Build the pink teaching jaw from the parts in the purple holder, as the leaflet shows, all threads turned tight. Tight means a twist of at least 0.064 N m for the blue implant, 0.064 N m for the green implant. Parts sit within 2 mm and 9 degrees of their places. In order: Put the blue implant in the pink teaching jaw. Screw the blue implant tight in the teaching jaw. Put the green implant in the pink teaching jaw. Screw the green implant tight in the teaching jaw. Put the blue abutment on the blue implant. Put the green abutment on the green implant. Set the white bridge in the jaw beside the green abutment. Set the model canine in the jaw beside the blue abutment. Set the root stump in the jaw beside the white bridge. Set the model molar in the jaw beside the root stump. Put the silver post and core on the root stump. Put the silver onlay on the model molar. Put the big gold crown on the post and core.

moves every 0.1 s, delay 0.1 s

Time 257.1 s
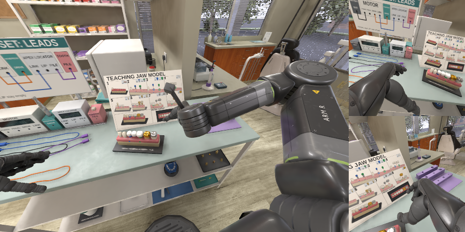C542 R498579344441571539556500583040t515509624i515584626m506544574r490540566l478539560e585531322 L408581285557571541558500419096t515512623i521394624m504394625r487393622l472396602e378548168 E479539

R501500501
hold
hold
hold
hold
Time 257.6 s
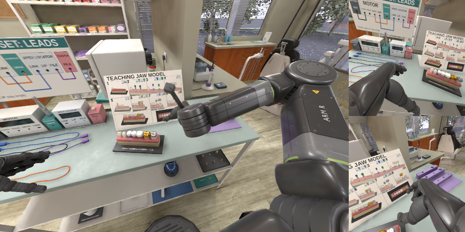C542 R498579345442571539556500583040t515509624i515584626m506544574r490540566l478539560e585531322 L408581285557571541558500419096t515512623i521394624m504394625r487393622l472396602e377548168 E479539

hold
hold
hold
hold
hold
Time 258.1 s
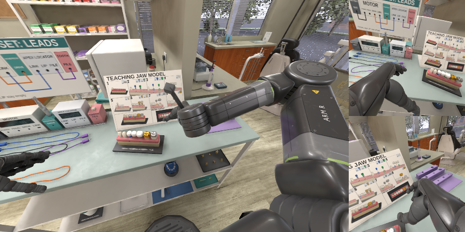C542 R498579345442571539556500583040t515509624i515584626m506544574r490540566l478539560e585531322 L408581285557571541558500419096t515512623i521394624m504394625r487393622l472396602e377548168 E479539

done
